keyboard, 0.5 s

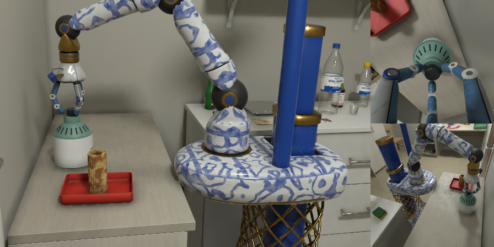R -350 348 1264, -1 100 0, -66 0 75, 43, tips 0 -29 146, 25 15 147, -26 14 147. Camera 1310, 1 29 96, 100 -3 0

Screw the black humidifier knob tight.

> r1 q55 x1
